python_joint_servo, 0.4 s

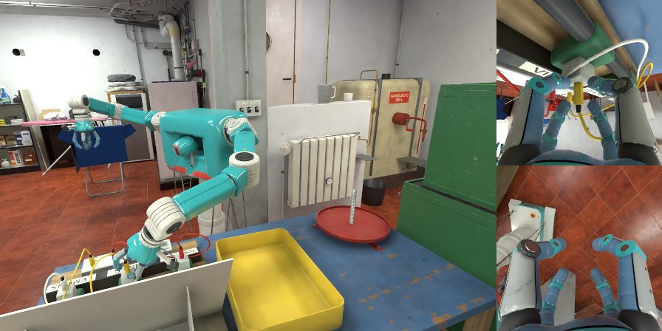R joints 56 93 -33 111 105 -104 158, 377 -435 288, 0 0 -100, -54 -84 0, 48, tips 0 -31 123, 31 0 123, 0 30 123, -30 0 123. L joints 61 56 -56 52 117 -68 -116, 614 358 106, 24 -58 -78, 44 78 -45, 35, tips 0 23 123, 23 0 123, 0 -25 123, -25 0 124. Torso joints 422. Base. Camera 877 995 569, -74 -61 -30, -63 78 -3
right.servo_j([0.984, 1.628, -0.582, 1.931, 1.832, -1.812, 2.764])
right.gripper.move(0.048)
right.move_thumb(0.000, -0.031, 0.123)
right.move_index(0.031, 0.000, 0.123)
right.move_middle(0.000, 0.030, 0.123)
right.move_ring(-0.030, 0.000, 0.123)
left.servo_j([1.064, 0.985, -0.977, 0.914, 2.048, -1.180, -2.017])
left.gripper.move(0.035)
left.move_thumb(0.000, 0.023, 0.123)
left.move_index(0.023, 0.000, 0.123)
left.move_middle(0.000, -0.025, 0.123)
left.move_ring(-0.025, 0.000, 0.124)
torso.move(0.422)
base.move(0.000, 0.000, 0.000)

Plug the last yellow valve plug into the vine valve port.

right.move_thumb(0.000, -0.030, 0.123)
right.move_index(0.030, 0.000, 0.123)
right.move_middle(0.000, 0.031, 0.123)
right.move_ring(-0.030, 0.000, 0.124)
left.servo_j([1.064, 0.989, -0.976, 0.915, 2.048, -1.184, -2.018])
left.gripper.move(0.039)
left.move_thumb(0.000, 0.027, 0.123)
left.move_index(0.028, 0.000, 0.123)
left.move_middle(0.000, -0.028, 0.123)
left.move_ring(-0.028, 0.000, 0.123)
